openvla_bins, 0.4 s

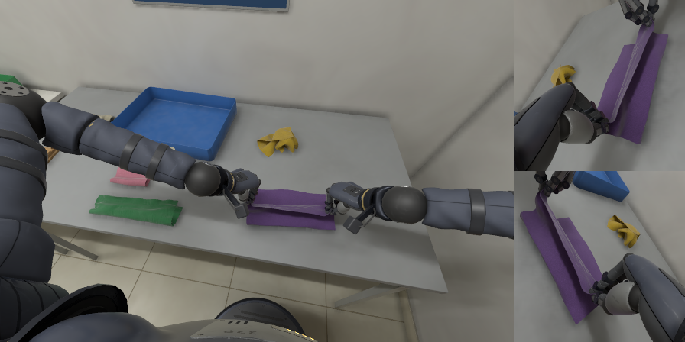R 215 115 601, -2 61 79, -47 -70 53, 0, tips 14 45 124, 22 52 126, 3 55 128, -13 47 122, -27 49 109. L -23 87 623, 2 61 79, -73 55 -41, 0, tips 15 -42 125, 20 -52 126, 4 -50 126, -13 -47 122, -28 -49 109. Base. Head 10 52. Camera 644, 0 -61 -79

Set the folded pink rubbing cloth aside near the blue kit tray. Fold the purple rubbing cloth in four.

132 118 150 93 149 125 0 128 128 128 128 128 128 128 128 128 128 128 128 128 128 128 131 119 149 101 98 137 0 128 128 128 128 128 128 128 128 128 128 128 128 128 128 128 128 128 128 128 128
